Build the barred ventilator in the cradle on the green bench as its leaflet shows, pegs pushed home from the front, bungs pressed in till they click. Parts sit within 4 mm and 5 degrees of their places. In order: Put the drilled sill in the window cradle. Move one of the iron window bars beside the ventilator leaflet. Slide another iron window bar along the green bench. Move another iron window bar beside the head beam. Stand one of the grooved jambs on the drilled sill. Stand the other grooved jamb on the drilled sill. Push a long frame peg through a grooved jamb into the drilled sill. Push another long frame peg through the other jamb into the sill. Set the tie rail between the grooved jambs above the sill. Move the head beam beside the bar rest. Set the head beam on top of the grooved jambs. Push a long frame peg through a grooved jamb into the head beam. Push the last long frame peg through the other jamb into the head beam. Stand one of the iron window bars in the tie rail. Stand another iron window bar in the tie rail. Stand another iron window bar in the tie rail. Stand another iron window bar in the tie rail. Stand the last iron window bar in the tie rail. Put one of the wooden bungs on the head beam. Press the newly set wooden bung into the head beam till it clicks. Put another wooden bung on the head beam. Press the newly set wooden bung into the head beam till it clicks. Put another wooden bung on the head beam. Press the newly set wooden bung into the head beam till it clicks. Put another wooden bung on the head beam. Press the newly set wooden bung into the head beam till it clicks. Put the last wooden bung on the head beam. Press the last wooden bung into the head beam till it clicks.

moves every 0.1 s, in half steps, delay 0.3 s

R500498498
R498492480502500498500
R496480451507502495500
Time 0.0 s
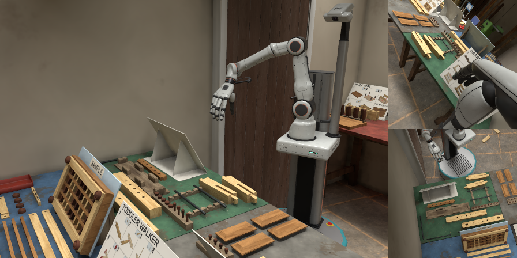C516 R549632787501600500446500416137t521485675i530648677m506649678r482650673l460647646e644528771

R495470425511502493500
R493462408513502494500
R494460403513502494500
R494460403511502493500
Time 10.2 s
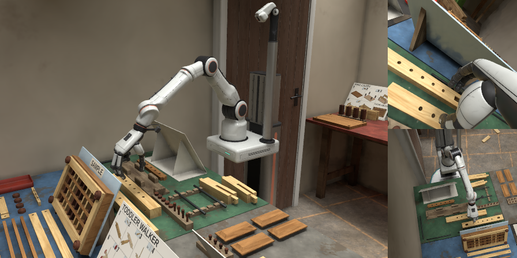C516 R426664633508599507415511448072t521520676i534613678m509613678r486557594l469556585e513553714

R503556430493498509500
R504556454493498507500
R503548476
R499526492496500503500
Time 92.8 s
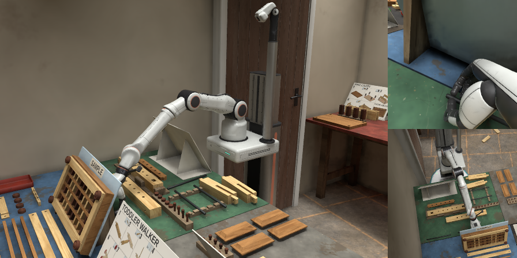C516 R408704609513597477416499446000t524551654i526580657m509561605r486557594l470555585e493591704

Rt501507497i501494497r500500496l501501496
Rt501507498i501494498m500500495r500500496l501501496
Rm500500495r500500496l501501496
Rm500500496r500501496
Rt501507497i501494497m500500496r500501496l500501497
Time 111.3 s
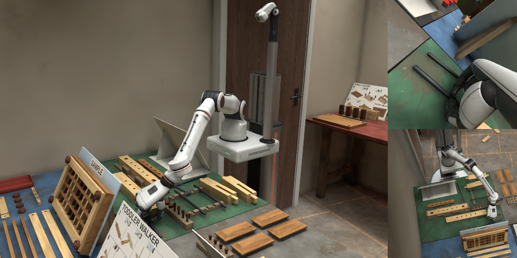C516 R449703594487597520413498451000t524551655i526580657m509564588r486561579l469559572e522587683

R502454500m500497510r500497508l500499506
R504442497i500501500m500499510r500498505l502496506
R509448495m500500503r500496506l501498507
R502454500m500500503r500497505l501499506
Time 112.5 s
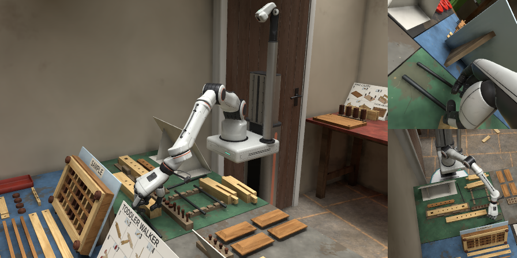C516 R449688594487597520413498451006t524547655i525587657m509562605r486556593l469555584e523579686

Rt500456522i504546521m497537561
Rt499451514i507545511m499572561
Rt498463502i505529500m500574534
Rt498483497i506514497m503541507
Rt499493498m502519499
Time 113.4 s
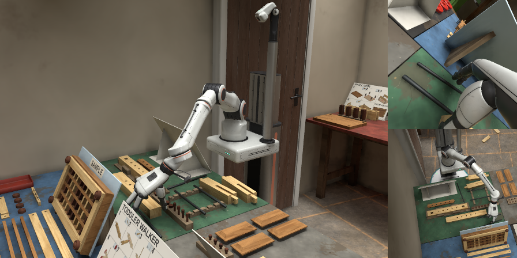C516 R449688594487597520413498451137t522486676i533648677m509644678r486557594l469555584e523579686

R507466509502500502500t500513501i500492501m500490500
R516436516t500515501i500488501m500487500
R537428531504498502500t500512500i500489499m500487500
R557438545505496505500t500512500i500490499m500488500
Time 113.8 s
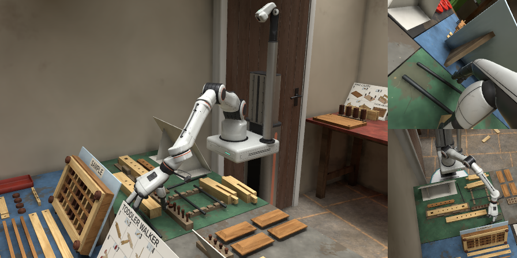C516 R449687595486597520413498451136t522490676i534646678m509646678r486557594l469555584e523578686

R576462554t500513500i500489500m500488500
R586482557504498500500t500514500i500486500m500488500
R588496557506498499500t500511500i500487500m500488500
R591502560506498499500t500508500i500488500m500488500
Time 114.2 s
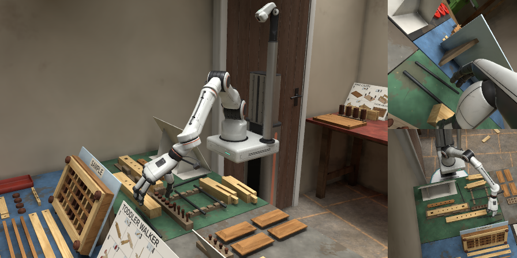C516 R461673603483596521414496449097t522510677i534628678m509626678r486557594l469555584e532560695

R588504559504498498500t500503500i500498500m500498500r500500499l501500500
R587502561502498498500t501516498i499492500m500493499r500501497l501500497
R587502565502498498500t500501500i500497500m500498500r499500500l501500500
R585502565502498496500t500508499i500493499m500493499r500500499l500500499
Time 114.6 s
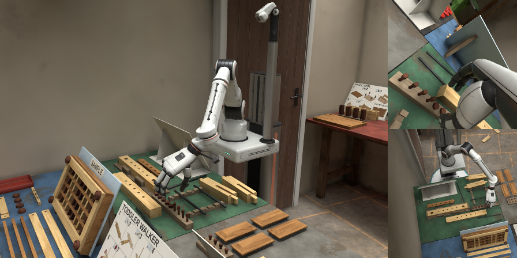C516 R478673614481596523415496447071t522521677i534614678m509613678r486557594l469555584e539551701

R585506565500498496500t499493501i501501500m500501501r500500502l500500502
R585508567500498496500r500500501
R582508568502496496500
R583508566502496496500
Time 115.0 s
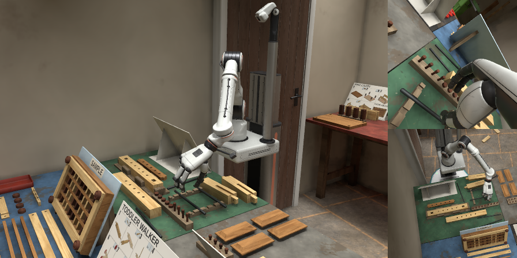C516 R496673627481596522417496445058t522529676i533608677m508608677r486557592l470556583e547543710

R585506567502498496500
R585506565503498494500
R579514562503496494500
R569524559503496494500
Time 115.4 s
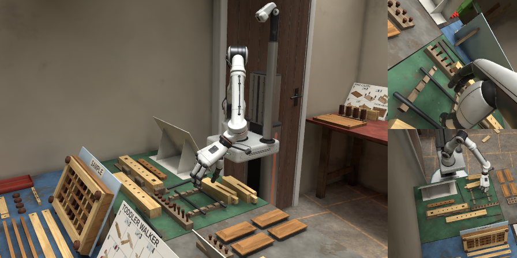C516 R515675641481596521418497443067t521523677i534610678m509611678r486557594l470556585e554536719

R545536544
R521540525
R506530513502500496500
hold
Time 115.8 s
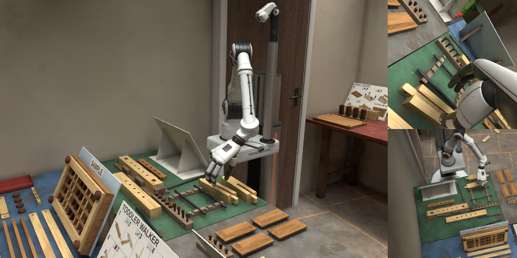C516 R531678654483596520420498440067t521522677i534610678m509611678r486557594l470556585e560533726

hold
R500498502500500498500
hold
R500504502
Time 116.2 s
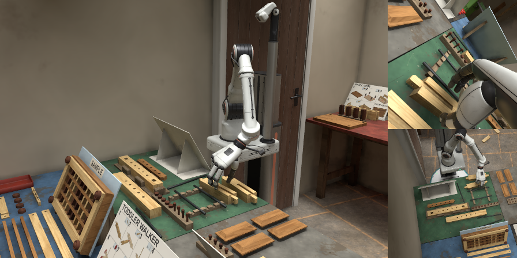C516 R532683656484596521420500440067t521522677i534610678m509611678r486557594l470556585e561534723

R498528504
R495550507
R493554509
R495540507
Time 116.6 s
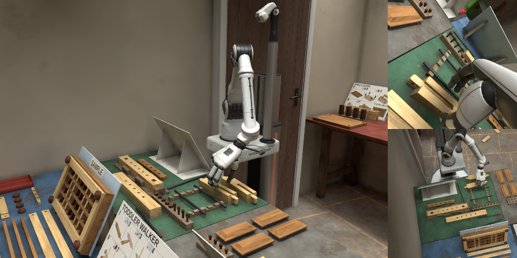C516 R532684656485597521420500440067t521522677i534610678m509611678r486557594l470556585e561534723

R497520506
hold
R500498502
hold
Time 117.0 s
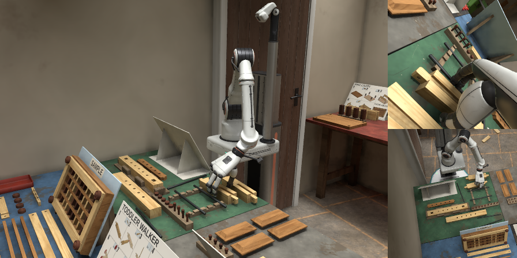C516 R531695657485596522420501440067t521522677i534610678m509611678r486557594l470556585e561539715

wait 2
Rt500506500i500495500m500495500
hold
Rt500506500i500495500m500494500
Rt500505500i500495500m500495500
Rt500504500i500495500m500494500
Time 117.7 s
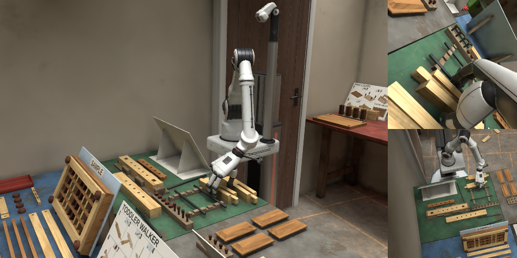C516 R531695657485596521420500440064t521524677i534609678m509609678r486557594l470556585e561539714

Rt500500499i499500500m500499499
Rt501516497i499494499m500493498r500500498l500500498
Rt503532492i498486497m500486495r500500496l501500496
Rt504542487i498480495m500480493r500500496l501501496
Rr500500496l501501496
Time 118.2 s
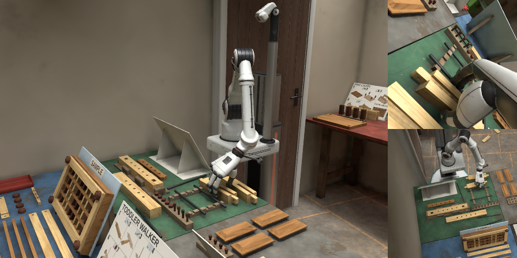C516 R531695657485596521420500440052t521530676i534603678m509603678r486557593l470556584e561539714

R500488500t504541487i498479495m499478493r500500496l501501496
R500468500r500501496
R498444502500500498500r500501496l500501497
R496426502
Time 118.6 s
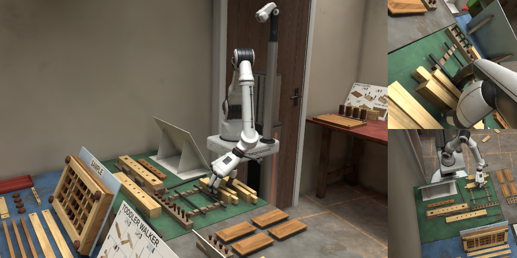C516 R531695657485596521420500440050t522532676i534603678m509603678r486557588l470557579e561539714

R480416498495502495500t503541487r500501496l500501497
R455420492487502488500
R431436492482502484500r499501497l500501498
R418452494476502481500
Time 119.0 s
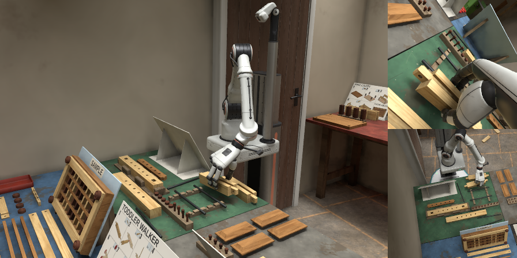C516 R531682657486597520420501440050t522532676i534603678m509603678r486558584l470558575e560534724

R418460496474504481500r499502498l500501499
R419464500474504483500
R421464502472504484500
R423464507472504484500
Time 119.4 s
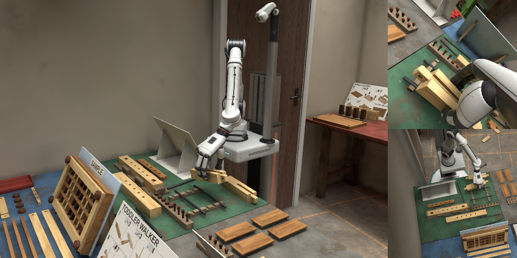C516 R517670654500600505419503441050t522532676i534603678m509603678r486559580l469559573e554528741

R426464511474502485500
R428460515472504484500
R429458522472504482500
R432456526472504482500
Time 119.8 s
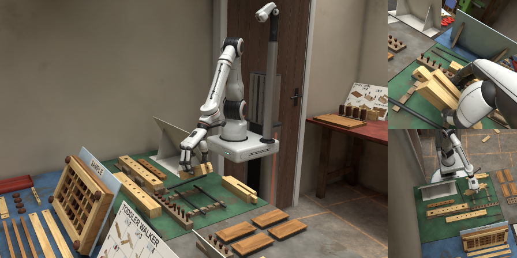C516 R501664653514598484418503442050t522532676i534603678m509603678r485560580l469560572e552527749

R438460531472504482500
R441462535472504482500
R441462537472504480500
R443464535474502481500
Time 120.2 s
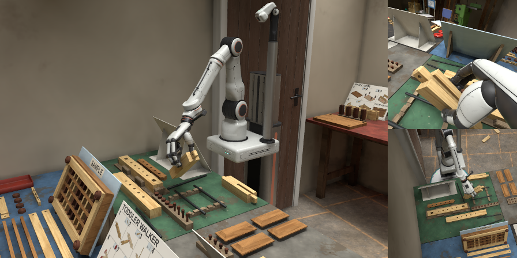C516 R487655657527589463417502444050t521532676i534603678m509603678r485560580l469560572e549527752

R444470533474500481500
R440470533472500482500
R438472533470500480500
R438474529472502480500
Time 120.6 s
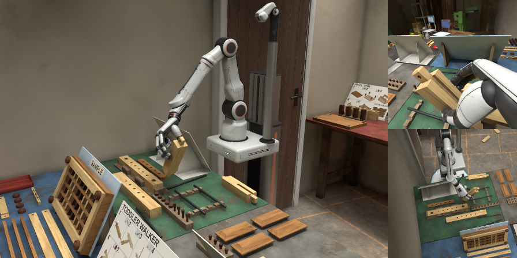C516 R475647663538574445417502445050t521532676i534603678m509603678r485560580l469560572e542528752

R438478529472502480500
R440480529470502482500
R444490527470502482500
R444502527470502482500
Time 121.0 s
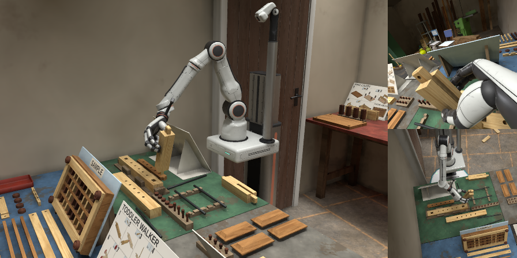C516 R461640669547554431417502445050t521532676i534602678m509603678r485560580l469560572e527532751

R455520525476502485500
R474536515485502490500
R491534507493502495500
R500514502496502498500
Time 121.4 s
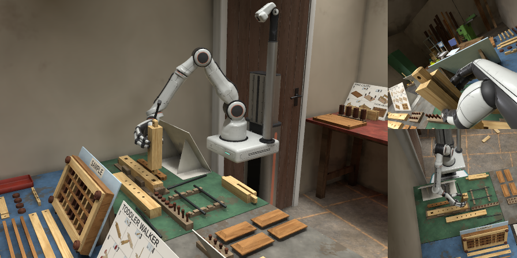C516 R449638674552531421416501445050t521532676i534602678m509603678r485560580l469560572e509541753

hold
hold
R502498500
hold
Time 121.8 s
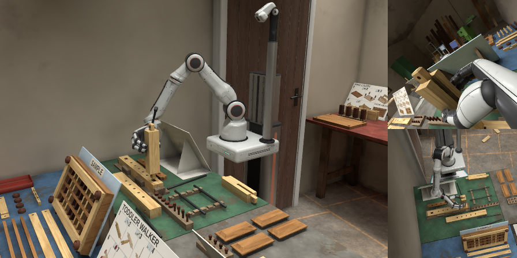C516 R446643675553525419416501446050t520532676i534602678m509603678r485560580l469560572e499548753

hold
R502498500
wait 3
R502498500
R504502500
R504504500502500500500
R504506500
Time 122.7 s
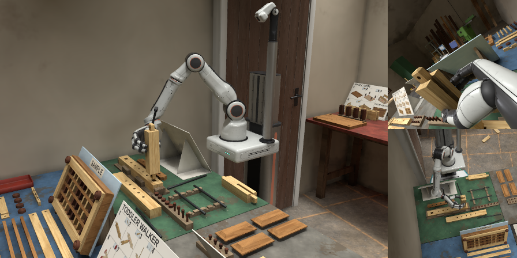C516 R446643675552525419416501446050t520532676i534602678m509603678r485560580l469560572e500548753

R504506500
R502508502
R502508502
R502508502
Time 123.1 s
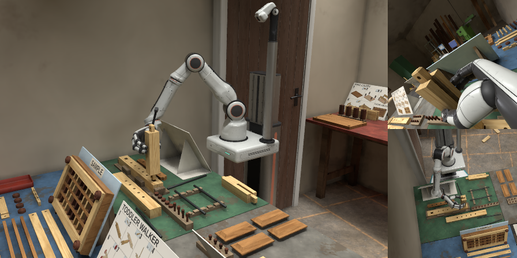C516 R447645675552526419416501446050t520532676i534602678m509603678r485560580l469560572e499548753

R502506500
R500506500
R500506502
R502508502
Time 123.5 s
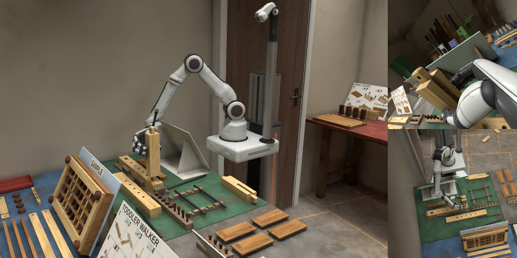C516 R447647675552526419416501446050t520532676i534602678m509603678r485560580l469560572e498549753

R502508502500500500500
R502508500
R502508500
R502508500t506541487m499478492r500501499
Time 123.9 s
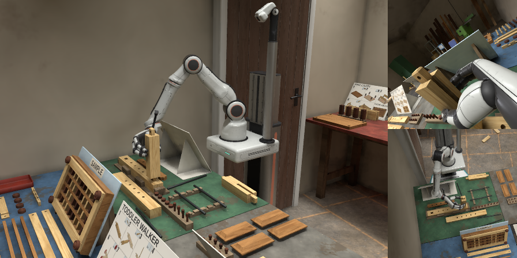C516 R447649675552526419416501446050t520532676i534602678m509603678r485560580l469560572e496550753

R502506502
R502506502
R502508502
R502508500
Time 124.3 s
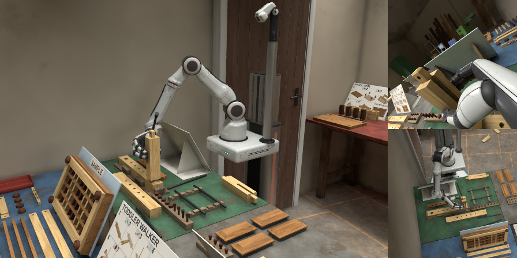C516 R447652675553526419416502446050t521532676i534602678m509603678r485560579l469560572e495552752

R500508500
R502508500
R502506502
R502504502502500498500
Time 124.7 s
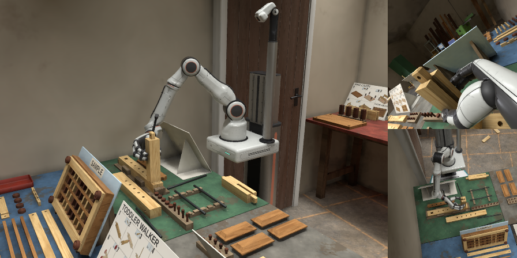C516 R447654675552526419416501446050t521532676i534602678m508603678r486561579l469560572e494553752

hold
hold
Rt503531492i498485497m499484495
R504502500t501511498i499495499m500494498
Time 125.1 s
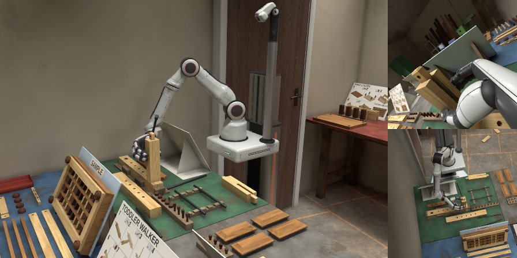C516 R446655675553526419416501446050t522532676i534602678m509602678r486561579l469560572e493554752

Rt500499500i500501500m500501500
Rt500499500i500501500m500501500
Rt500499500i500502500m500502500
R502496504500500500500t500499500i500502500m500502500
R492474517t500494500i500506500m500505500r500499502l500499502
R480448534t499490500i500510500m500509500l500500504
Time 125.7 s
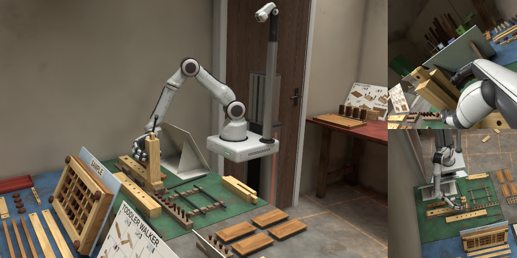C516 R446655675553526419416502446054t522529677i534604678m509604678r486561579l469560572e493554752

R475428543503500504500i500507500m500507500r500498508l500498505
R472418545507500507500t500496500i500502500m500503500r500498506l502497508
R478410536512502514500
R487408525517502522500r500498505l501498504
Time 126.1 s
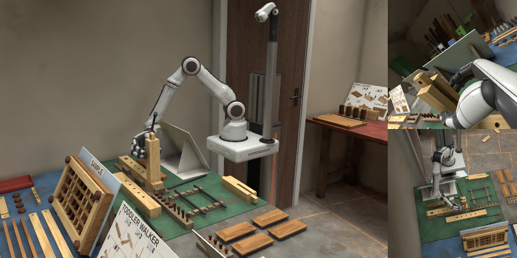C516 R444650678552526419416502446066t522523677i534611678m509611678r486560581l468559574e495552754

R501418506521504525500l500500503
R509428491521506525500r500500503l500500502
R520440472521506527500r500500503
R529450459523508527500r500501502l501500501
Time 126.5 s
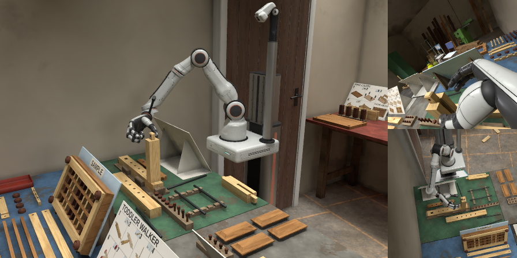C516 R439632686548538421415498448073t522519677i534613678m509614678r486557589l470556582e509540758

R541464447523508525500
R550472438521508525500
R558482435521508525500
R567492432523508527500
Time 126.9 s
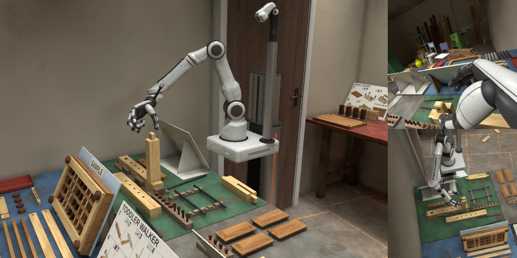C516 R442620682534559427413490451073t522519677i534613678m509614678r486557593l470556584e531530757

R572504436523508527500
R577514443523508525500
R578522451524508521500
R576530459526506519500
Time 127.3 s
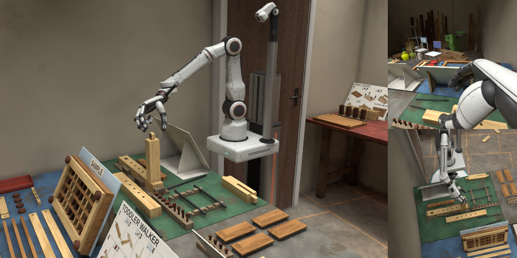C516 R453618668517576437413482454073t522519677i534613678m509614678r486557593l470556585e552526758

R579540465528506518500
R578546471528506516500
R579550477531504514500
R585558484535504512500
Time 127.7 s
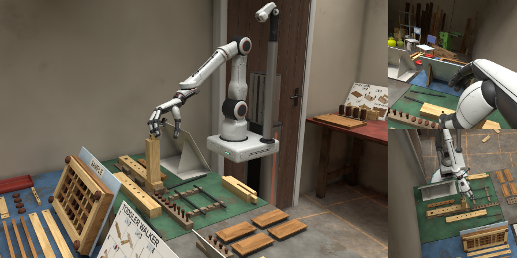C516 R468623657500588453414476455073t522519677i534613678m509614678r486557593l470556585e563527765

R588562489535504508500
R590562493535502506500
R593562497535502506500
R595560497534502504500
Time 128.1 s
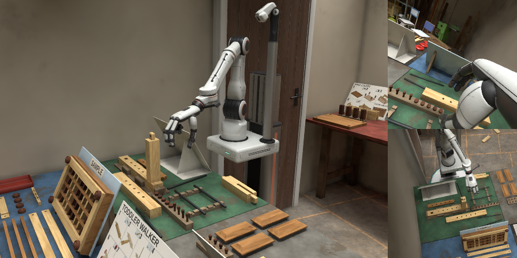C516 R486635653487596475415476453073t522519677i534613678m509614678r486557593l470556585e560527766

R595560499534502504500
R593556501534504504500
R595556501534504504500
R597554502534504504500
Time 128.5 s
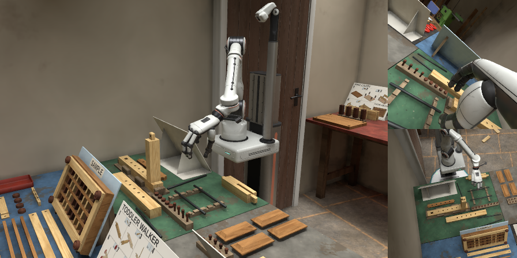C516 R506647654480598501415483450073t522519677i534613678m509614678r486557593l470556585e556526755

R597556502534504506500
R595554501534504506500
R592558503534504506500
R588560507532504506500
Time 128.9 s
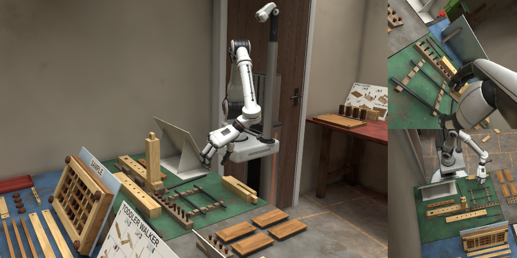C516 R526659655474593525414490449073t522519677i534613678m509614678r486557593l470556585e560530735

R579566512528504503500
R565568514524504503500
R540566517516504500500
R516554516508502499500
